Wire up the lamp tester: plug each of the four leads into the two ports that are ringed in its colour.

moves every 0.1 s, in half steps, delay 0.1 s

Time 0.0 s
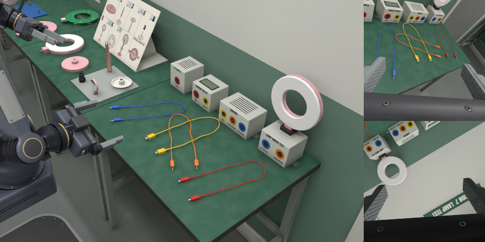C538 R458647442561526574438457566110e396563425 L400643543590541487506460409110e299569513

hold
B504498506
B515492520
L502500501 B530484538
B541479552
B547477559
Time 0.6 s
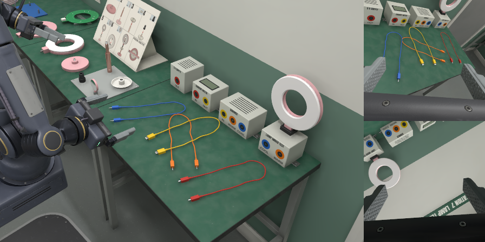C538 R470647456554526580432457560110e410563432 L403643550591541496515460410110e306569511

B545478557
B537481549
R496498498 B523488532
B509495513
hold
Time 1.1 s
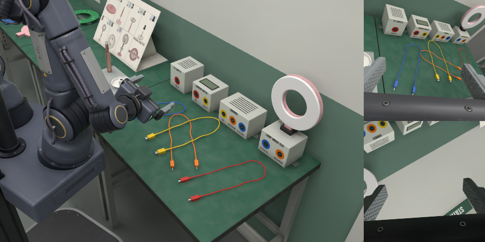C538 R487647478542526587424457549110e430563446 L407643562590542509528460413110e315570508

hold
hold
hold
hold
hold
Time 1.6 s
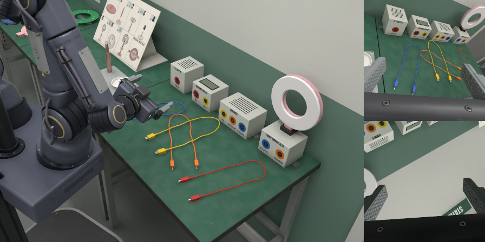C538 R486647478542526587424457549110e430563446 L406643561591541509527460413110e315569508

R483508511492476489460
R465518522485454476460
R458522523486444472460
R457522520488442471500
R458522516489442469460
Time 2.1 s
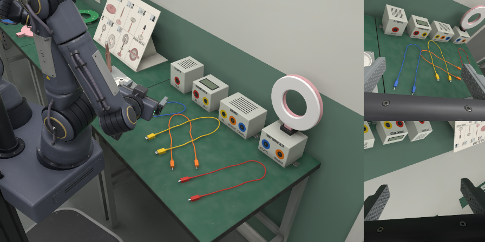C538 R478651482513530595405477520089e438563440 L406643561591541509527460413110e315569508

R459522512492442468460
R459520510496442469460
R460518506501444469462
R461520502504442468500
R462520498506442467500
